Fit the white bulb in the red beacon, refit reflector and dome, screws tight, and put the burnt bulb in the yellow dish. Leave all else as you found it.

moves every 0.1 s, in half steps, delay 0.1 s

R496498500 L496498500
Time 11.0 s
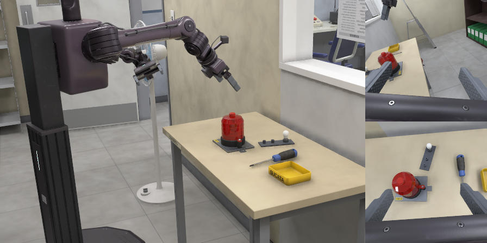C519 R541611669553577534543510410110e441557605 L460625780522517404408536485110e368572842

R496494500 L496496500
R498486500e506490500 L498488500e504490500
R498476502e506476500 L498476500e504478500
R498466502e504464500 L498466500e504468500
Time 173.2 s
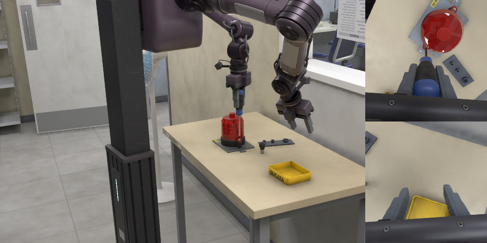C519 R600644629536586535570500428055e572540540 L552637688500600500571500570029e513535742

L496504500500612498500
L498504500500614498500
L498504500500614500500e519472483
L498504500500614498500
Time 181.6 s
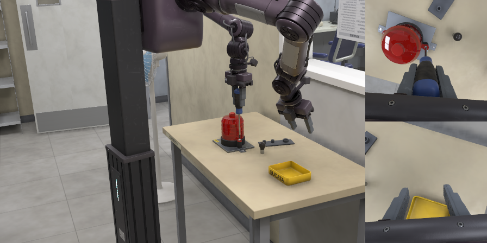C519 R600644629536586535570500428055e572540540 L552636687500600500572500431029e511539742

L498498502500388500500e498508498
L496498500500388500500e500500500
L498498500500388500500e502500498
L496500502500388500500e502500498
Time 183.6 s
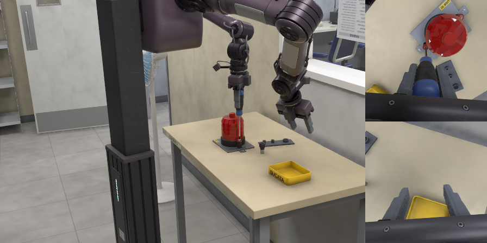C519 R600644629536586535570500428055e572540540 L552638688500600500563500578029e512539742

L496504502500614498500
L498504502500614500500
L498504500500614500500
L496504500500614498500e519466487
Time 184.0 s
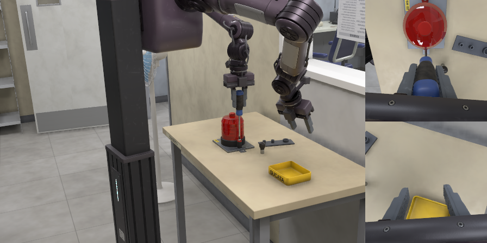C519 R600644629536586535570500428055e572540540 L552638688499600499600501503029e515532741

L496504500500614498500
L496504500500614498500
L496504500500614498500
L498504502500614498500
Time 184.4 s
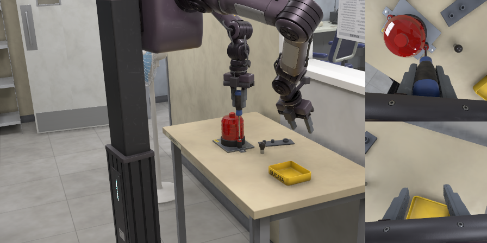C519 R600644629536586535570500428055e572540540 L552638687500600500568500427029e518525738

Re502500502 L498504502500614498500e511484489
Re502500502 L498504502500614498500e504498496
L498504500500614498500e504498496
L496504502500614498500e502500500
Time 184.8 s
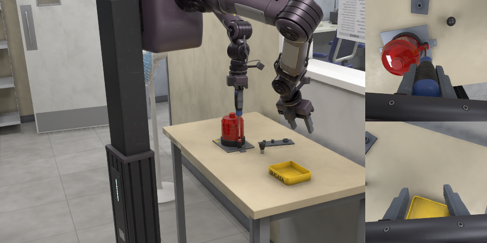C519 R600644629536586535570500428055e572540540 L552638687499600500500500400029e519523736

L496504502498614498500e500504502
L498504502498612498500e500502502
L498504502500614498500e502502500
L496504500500614498500e502502500
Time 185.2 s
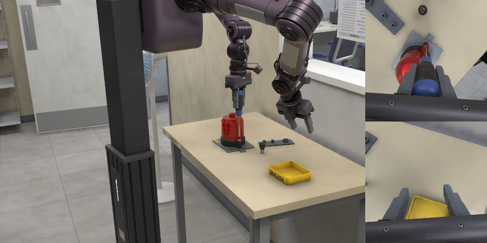C519 R600644629536586535570500428055e572540540 L551638687500600500418500443029e520522736

L498504502498614498500e500502502
L498502502498606500500e500502502
L498496500500566500500e496506506
L496488500500516498500
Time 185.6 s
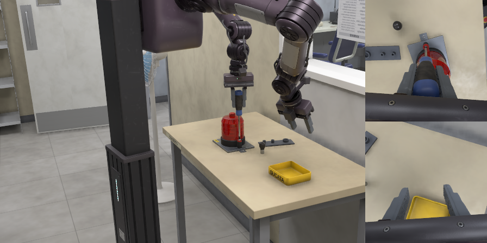C519 R600644629536586535570500428055e572540540 L551638688500600500400500510029e519522736

L496488500498458498500
L498494500498412500500
L496498502500392500500
L498498502500388500500
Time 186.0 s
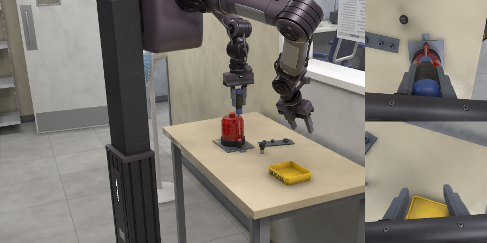C519 R600644629536586535570500428055e572540540 L551636687500600500410500456029e516527740

L498500500500388500500
L498500500500388500500
L498498500500390500500e494520502
L498498500500390500500
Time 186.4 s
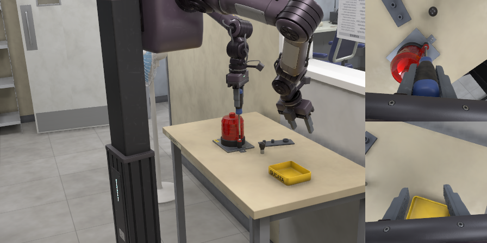C519 R600644629536586535570500428055e572540540 L552636687500600500474500403029e513533741

L498498500500388500500
L498500502500388500500
L498500502500390500500e492522501
L498498502500388500500
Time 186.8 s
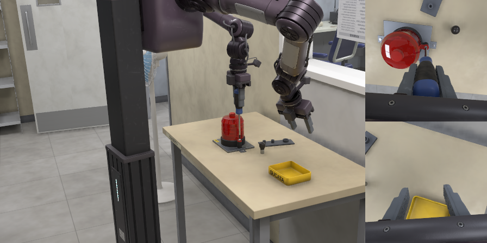C519 R600644629536586535570500428055e572540540 L552636687500600500547500412029e511538742

L498498500500388500500e500506498
L498498500500388500500
L498498500500388500500e502500498
L496500502500388500500e502496500
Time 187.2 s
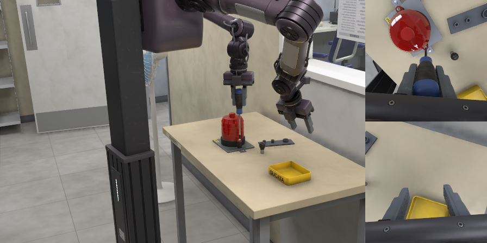C519 R600644629536586535570500428055e572540540 L552636687500600500599500488029e510541742

L496498502500390500500e502494500
L496498502498390500500e500500500
L498498502500388500500e500502500
L496498502500388500500e500504498
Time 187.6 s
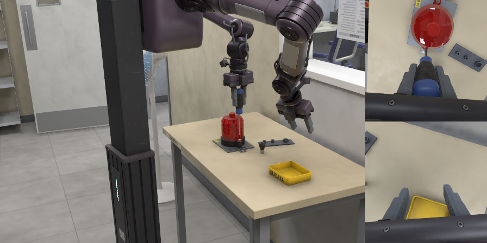C519 R600644629536586535570500428055e572540540 L552636688500600500574500567029e510540743

L496498500500388500500e502498498
L496500500500396500500e502496500
L498508500500436500500
L498514500
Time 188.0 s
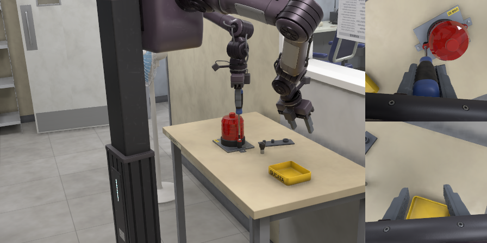C519 R600644629536586535570500428055e572540540 L552636688500600500516500599029e510540742

L496510502
hold
hold
L496504502500500500500
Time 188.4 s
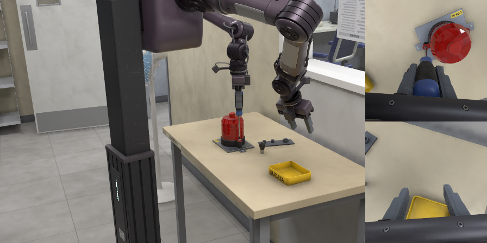C519 R600644629536586535570500428055e572540540 L552638688500600500512500599029e510541742

L498504502500504500500
L498504502500528500500
L498504502500552500500e508486499
L496504502500562500500
L496504502500566498500
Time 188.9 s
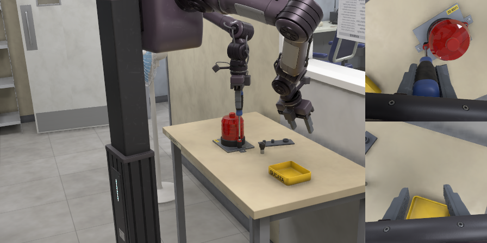C519 R600644629536586535570500428055e572540540 L552638688500600500537500593029e511539742

L496504502500566498500
L498504502500566500500e513482493
L498504500500566500500
L498504500500566498500
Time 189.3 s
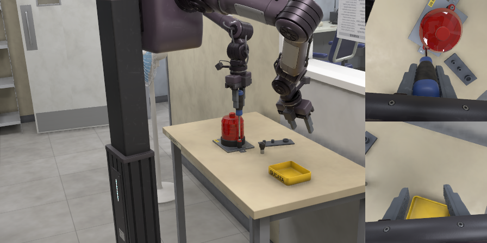C519 R600644629536586535570500428055e572540540 L552638688500600499576501564029e513535741

L496504500500566498500
L496504502500564498500
L498504502500564498500e513480491
L498504500500566500500
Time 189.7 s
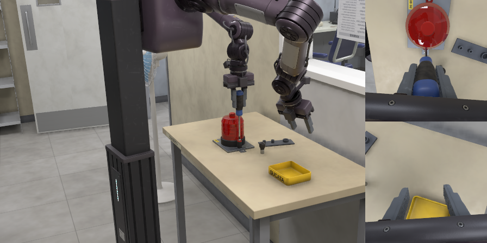C519 R600644629536586535570500428055e572540540 L552638688500600499598500521029e515531740

L498504500500566498500
L496504502500566498500
L498504502500566498500
L498504500500566498500
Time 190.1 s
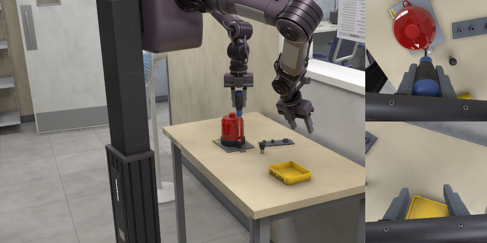C519 R600644629536586535570500428055e572540540 L552638687500600500598500479029e517528739

L498504500500566498500e513480487
L498504500500566498500
L498504502500566498500
L498504502500564498500e505494492
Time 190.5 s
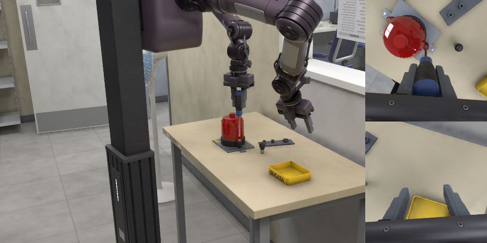C519 R600644629536586535570500428055e572540540 L552638687500600500576500435029e519524737

Re500504500 L498504502500566498500e502504498
L496504502500568498500
Re502500502 L496504502500568498500e498508502
L498504500500564498500
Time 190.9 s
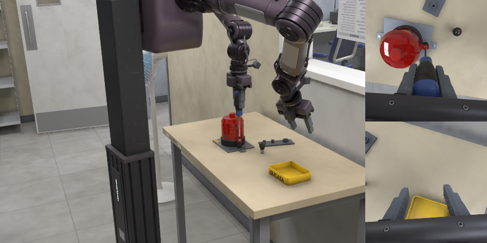C519 R600644629536586535570500428055e572540540 L552638687500600500531500405029e519523736

L498504502500550498500
L498504502500534498500
L498504502500528498500
L498504500500526498500e500504502
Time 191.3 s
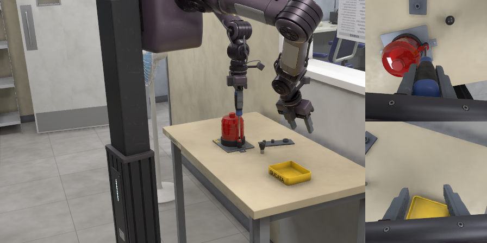C519 R600644629536586535570500428055e572540540 L552638687500600500503500400029e520522736

L498500502500496500500e500504502
Le502498496
hold
hold
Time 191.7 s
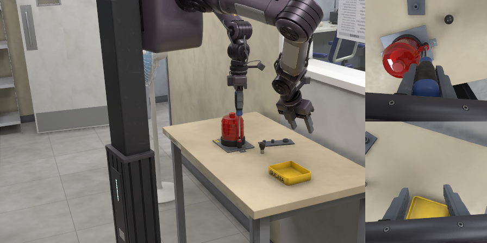C519 R600644629536586535570500428055e572540540 L552638687499600500501500400029e520521736

hold
L496488500
L498476502
L508470505500490500500
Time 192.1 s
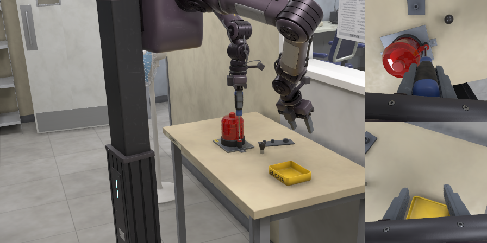C519 R600644629536586535570500428055e572540540 L552637687500600500501500400029e520521736

L519474507500474500500
L535474519500446500500
L544474531500420500500
L537480539500406500500
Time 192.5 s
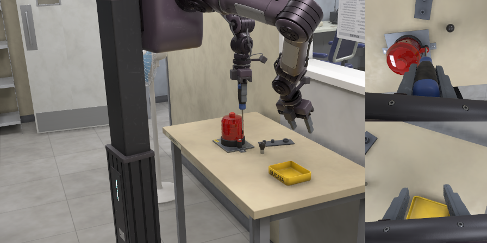C519 R600644629536586535570500428055e572540540 L558630690500600500531500405029e518520738

L525484544502398500500
L513486545502394498500e478512520
L503490546500394498500e478514522
L497492546500394500500e472518524
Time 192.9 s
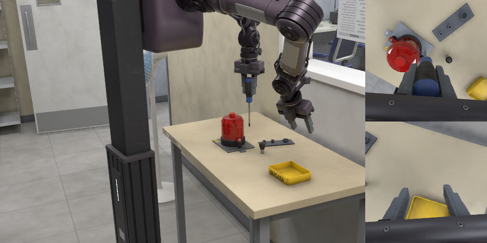C519 R600644629536586535570500428055e572540540 L563627700500600500589500455029e513523743

L489496545500394500500e468520526
L483498545500394500500e466518526
L477498544500394500500e466518524
L469500544500394500500
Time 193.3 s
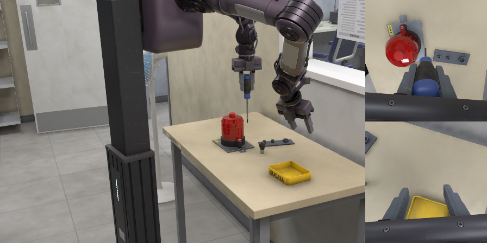C519 R600644629536586535570500428055e572540540 L561627710500600500594500535029e504527749

L463502543500396500500
L455502541500394500500
L447502540500396500500e444512526
L441504536500404500500e442508524
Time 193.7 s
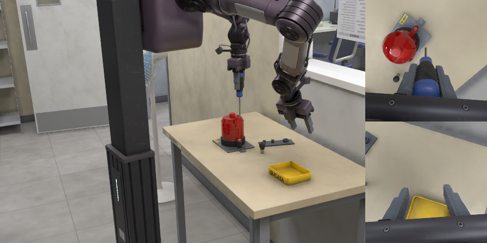C519 R600644629536586535570500428055e572540540 L554627718500600500548500588029e496531754

L440506530500414500500e442510520
L450504520500438500500e453506515
L465502509500464500500
L484500503500484500500
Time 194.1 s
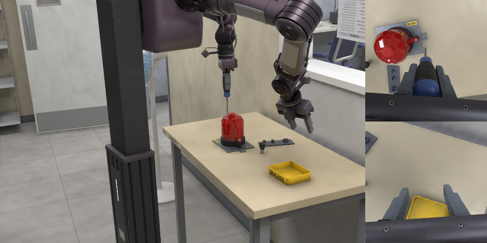C519 R600644629536586535570500428055e572540540 L542628725500600500487500599029e482532759

hold
hold
hold
L497502492500492500500
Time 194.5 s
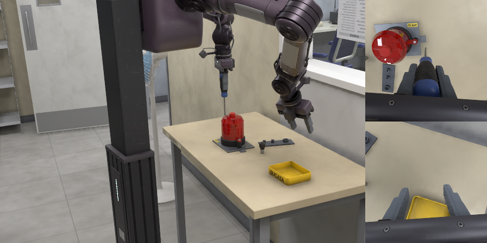C519 R600644629536586535570500428055e572540540 L541628725500600500480500598029e481532759

L497504482500482500500
L498506470500466500500
L501508464500454500500
L501514466500452500500
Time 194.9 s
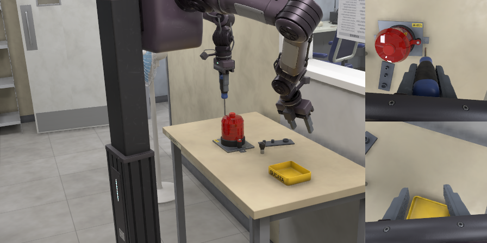C519 R600644629536586535570500428055e572540540 L540630722500600500466500594029e482534759

L500520474500458500500
L499520488500476500500
L498516496
L496510500
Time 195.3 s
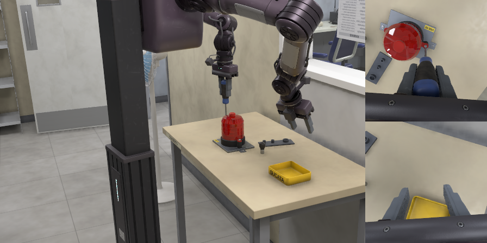C519 R600644629536586535570500428055e572540540 L541634716500600500440500580029e486538757

hold
hold
hold
L500502500
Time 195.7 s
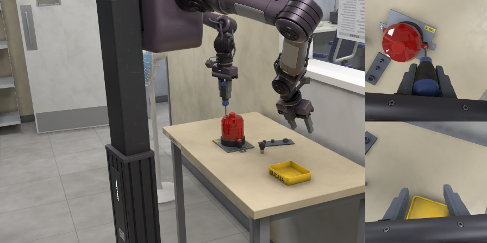C519 R600644629536586535570500428055e572540540 L541635716500600500440500580029e486539757

L500506500
L498510500
L498512500500508500500
L498508500500548500500e510492499
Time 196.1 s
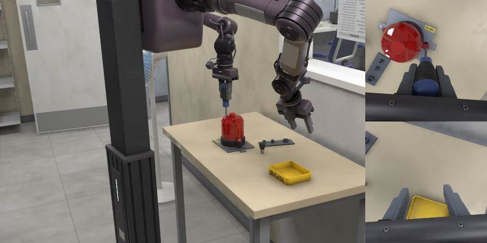C519 R600644629536586535570500428055e572540540 L541637716499600500442500581029e486540756

L498508500500590498500e510484501
L498508502500608498500e510482501
L498508502500612500500
L498508502500614500500
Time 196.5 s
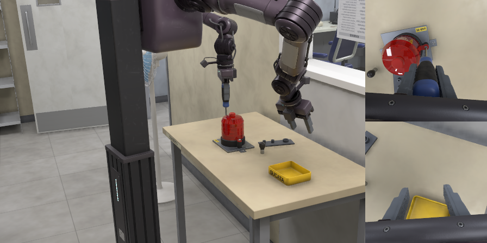C519 R599644629536586535570500428055e572540540 L541637716499600500514500599029e489536756

L498508500500612498500
L498508500500612498500e512482499
L498508500500614498500e516478497
L498508502500614498500e516480495
